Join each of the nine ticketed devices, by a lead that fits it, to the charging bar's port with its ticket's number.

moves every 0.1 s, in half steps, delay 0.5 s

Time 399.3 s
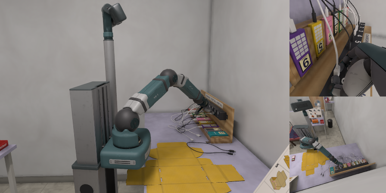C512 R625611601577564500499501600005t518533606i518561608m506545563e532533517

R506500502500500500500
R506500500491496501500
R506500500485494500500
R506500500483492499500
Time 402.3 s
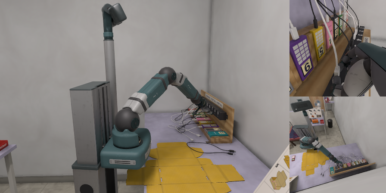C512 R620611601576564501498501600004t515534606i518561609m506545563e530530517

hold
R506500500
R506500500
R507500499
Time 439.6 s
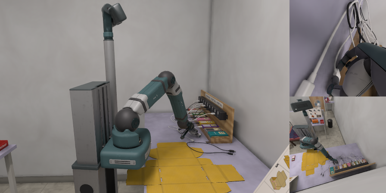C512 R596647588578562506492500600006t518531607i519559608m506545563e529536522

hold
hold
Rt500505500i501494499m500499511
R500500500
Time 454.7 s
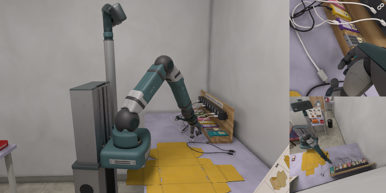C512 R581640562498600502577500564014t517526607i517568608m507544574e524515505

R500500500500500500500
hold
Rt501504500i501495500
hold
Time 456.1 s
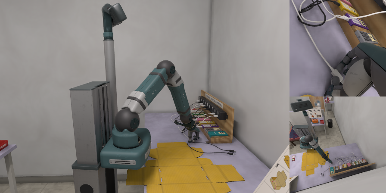C512 R579649565497600504577500563005t517531606i518559608m507544574e527521510

Rm500500497
Rt502512494m500500497
Rt502512494i502487493m500500497
R500500500
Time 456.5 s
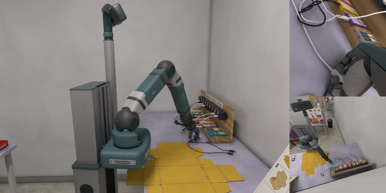C512 R579649565497600504577500563003t518533606i519557608m507544573e527521510

R503500503494488493500m500500497
R506500507488474487500
R507502509482464480500t502513493m500500497
R508502512479458476500
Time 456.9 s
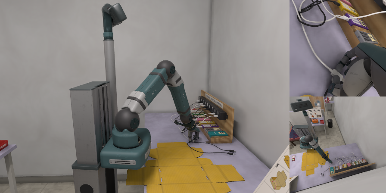C512 R579649565497600504577500563002t517534606i520557608m507544569e527521510

R510502513481456473500
R512502513482454469500m500501499
R510502513484454465500
R510502513485456463500
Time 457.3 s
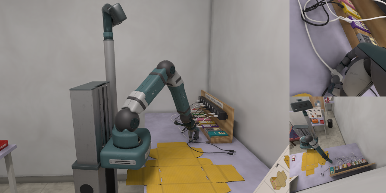C512 R580649566502600499571499570002t518533607i518557609m507544565e527522511

R512502513488458461500
R512504513491462458500
R509504510493464454500
R506504507496468453500
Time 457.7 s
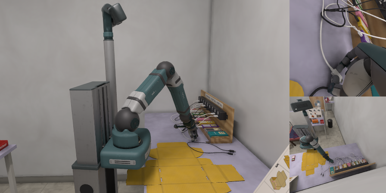C512 R583648568524597489545499589002t518533607i518557608m507544564e527523512

R502504505498474458500
R499504502499482465500
R500502500500490478500
hold
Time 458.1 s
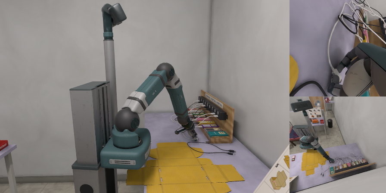C512 R587648571553584492515499599003t518533607i518557608m507545563e527525515

hold
R501502498t501511495i502489494
Rt500504498i501496498
Rt500499500i500501500
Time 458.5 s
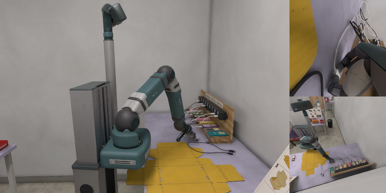C512 R588647573577564503496500600003t518533607i518557609m507545563e528529517

Rt500497501i500503500
hold
Rt501498500
Rt501498500
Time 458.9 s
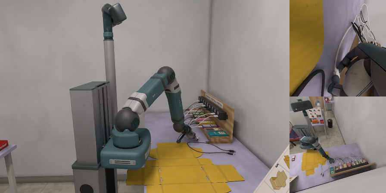C512 R588647573579561504494501600003t518533607i518557609m507545563e528530518

hold
R500502500
hold
hold
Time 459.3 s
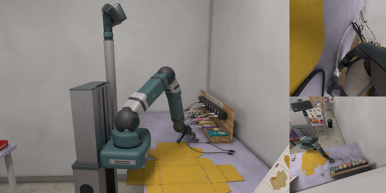C512 R588647573579561504494501600006t518531607i518559608m507545563e528530518

Rt500505500i500495500m499499511
R500500500
Ri501494500
Rt501506496i502494495m500500502
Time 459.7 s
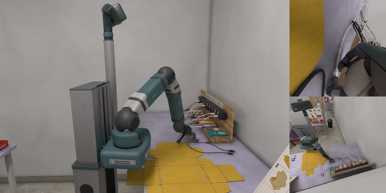C512 R588647573579561504494500600007t518530606i518559608m507545563e528530518

Rt502513492i503487491m500500497
Rt503519488i504483487
R501496498t502515491i503486491m500500497
R502476496t501512493i502489493m500500497
R502452494t500508495i501492496m500500497
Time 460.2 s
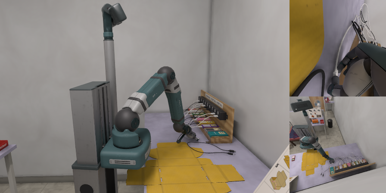C512 R588647573579561504494500600003t517532607i518557609m506543573e528530518

R506430485500502500500m500500497
R511422474500504500500m500500497
R512434470500506500500m500500497
R512452475
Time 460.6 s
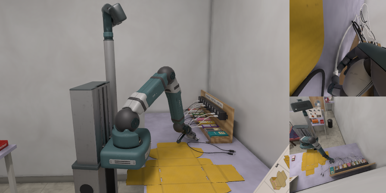C512 R588647573579561504494501600002t518533607i518557608m506543570e528529518

R508474486m500501498
R504490495
R503498499500500500500
hold
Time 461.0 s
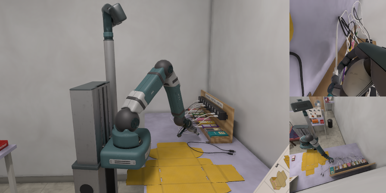C512 R589633569579561503496501600002t518533607i518557608m506543567e524519511

R503504499
R509522499496500498500
R520540499494500498500
R530544500494500498500
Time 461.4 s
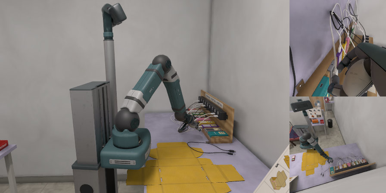C512 R591627566579561501498501600003t518533607i518557608m506544564e522514507

R532536500494500498500
R530520500496502498500
R526508500
R515500500500502500500
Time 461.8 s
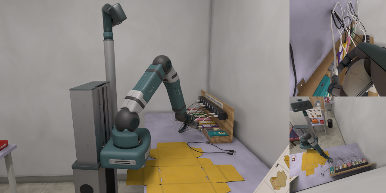C512 R592629566579561500498502600003t518533607i518557608m506544564e523516508

hold
hold
hold
R506500500497500501500
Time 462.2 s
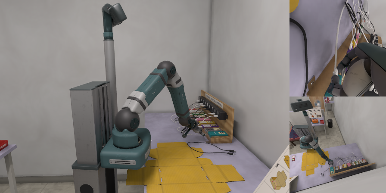C512 R598636566580560497499506600003t518533607i518557608m506544564e528522510

R511500500
R513500501
R513500501
R509500499500500500500t501509494i502492495m500501499
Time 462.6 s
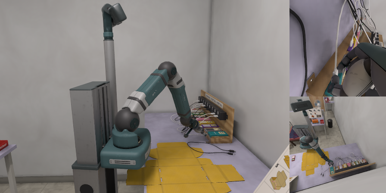C512 R600636566580560497500506600003t518533607i518557608m506544564e529523510

R506500500t500511494i502489494
R504500502500500500500t500512493i502487493
Rt500514492i503486492
Rt501517490i502483489
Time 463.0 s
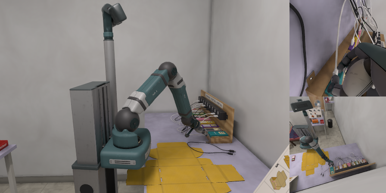C512 R602636566580560496500507600003t518533607i518557608m506544564e529523510

R497500501t502517489i499483488
R494498500
R490498498t503516490i503484489
R490498498t502512493i502487492m500500499
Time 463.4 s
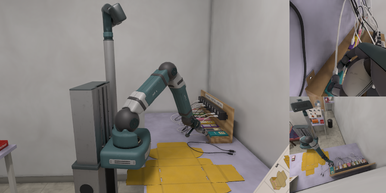C512 R603636566580560495500507600002t518534606i523557608m506545563e530524510

R494498498500500500500t501508495i502491495
R496500498t501507495i502492495
Rt500507495
hold
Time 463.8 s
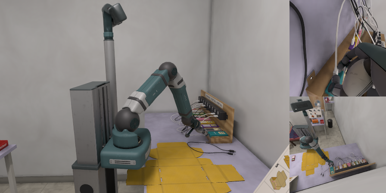C512 R602636566580560496500507600003t518534606i519557609m506545563e530523510

Rt501508495i501491494m500500501
R503500499t501510494i502489493
R506500500t501512494i502487493
R508500501
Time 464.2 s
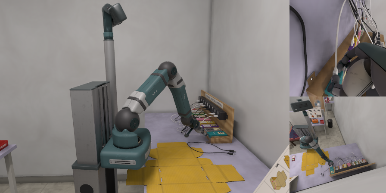C512 R601636566580560496500507600003t518534606i519557608m506545562e529523510

R510500502t501512494
R511498500
R509498499500502500500
Rt501515491i503485491
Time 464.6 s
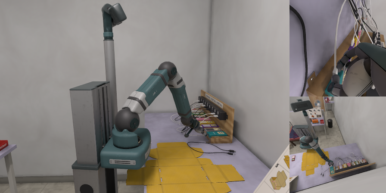C512 R601636566580560496500507600002t518534606i522557608m506545563e529523510

Rt501518490i504482489
Rt501520488i504480487
Rt502522485i505478484
Rt503525483i506477482
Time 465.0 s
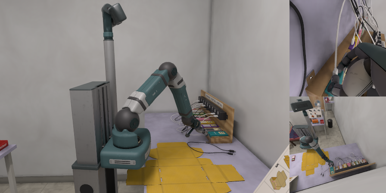C512 R603636566580560495500508600003t519534607i518557609m506545563e530524510

Rt503526482i506476481
hold
hold
hold
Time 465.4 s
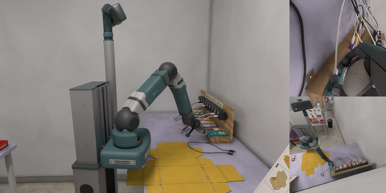C512 R603636566580560495501507600003t519534607i519557609m506545563e530524510

Rt502525483i506476482
R500500500500500500500t501513493i503487493
R498500499t500499500i500499500
Rt500498500i500502500
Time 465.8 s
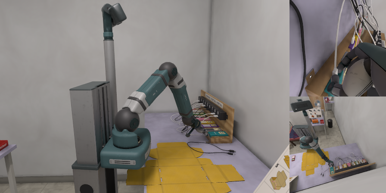C512 R604636566580560495501507600002t519534607i518557609m506545563e530524510

R496502498t500495501i499505500
R487502499503498493500t500494500i499508499m500499503
R478504500508496486500t499497499m500498507
R475504498509494482500t499501499i500503499m500498507
R477504497509496484500i500500499m500499507
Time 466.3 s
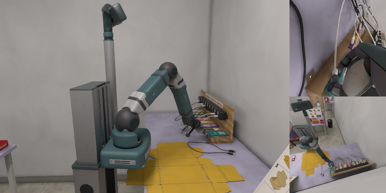C512 R604636566580560495501507600003t519534607i518557609m506545563e530524510

R486504498506498492500i500499500m500500505
Ri500499500
hold
hold
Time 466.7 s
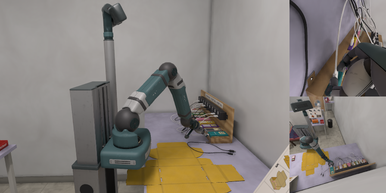C512 R601637566583556498499505600011t518528607i517564608m506544566e530524511

Rt500504500i501495500m500500501
hold
Ri501495500
Rt500502500i500495500
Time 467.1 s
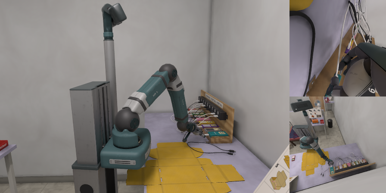C512 R598637566586550502497501600009t518530607i518564608m506543573e530526512

Rt500502500i500495500
Rt500498500i500495500
Rt500496500i501495500
Ri501495499
Ri501495499
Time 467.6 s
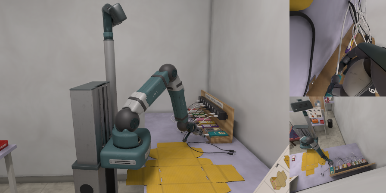C512 R598637566586550502497501600002t518534607i519559608m506543574e530526512

Ri501495499
Rt500502499i500498499
Rt501509496i501493495m500500498
R503500499t500505500i500498499m500501500
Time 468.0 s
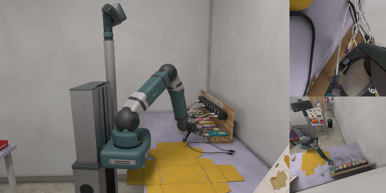C512 R598637566586550502497501600001t518532607i519553608m506543574e530526512

R512500498t500504501
R518498499500502500500t500504498i500495497
R523498501t501512494i502488492m500500497
R525498502501502498500t502518489i504483487
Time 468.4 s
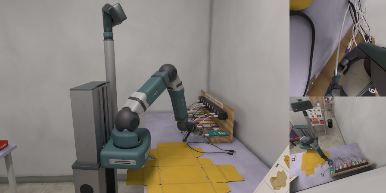C512 R598637566586550502497501600000t518532606i520550608m506543574e530526512

R527500502501502498500m500500497
R530500501m500500497
R530500501502504501500m500500497
R528500501m500500497
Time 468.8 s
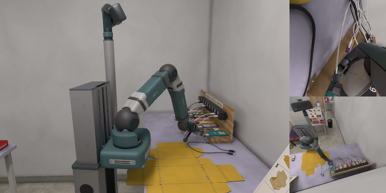C512 R600637566586551501498501600000t518536605i520549606m506544574e531526512

Rt502517492m500500497
R529502503501502498500m500500497
Rm500500497
R529500503i503483491m500500497
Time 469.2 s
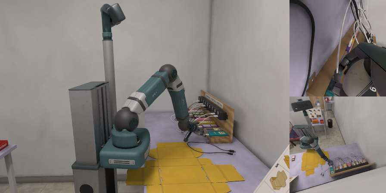C512 R600637566586550501499501600000t518537604i520548604m506544570e531527512

R528500505t502515494i503485492
R524500504t501508498i501495498m500500502
R521500502500502500500t499497503i498509503m500499508
R516500502500500500500t499491504i497516504m500499506
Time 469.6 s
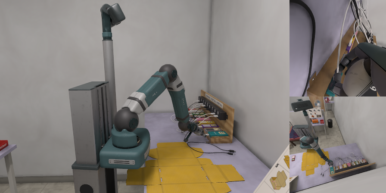C512 R601637565587550500499501600000t518537603i520549603m506544566e531527512

R511500505t499489505i497517506
R506500507t499488505i497517507m500500502
R501498503t500496501i498513506m500500502
R497486503499500502500i498511506m500500502
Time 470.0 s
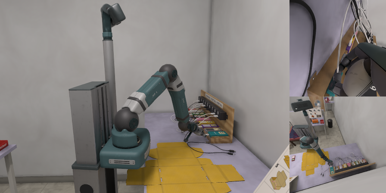C512 R601637565587550500499501600000t518538602i520550603m506544565e531527512

R488474504499500508500t500502499i499502502m500501503
R472458504501504520500i500495499
R464454503502506527500i501494498
R469460502502508527500
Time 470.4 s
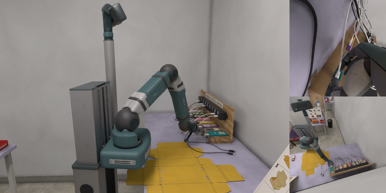C512 R601637564587550501499501600012t517527607i518564605m506543571e531526512

R478474500501506520500i500498499
R492488499500504511500i500499500
hold
hold
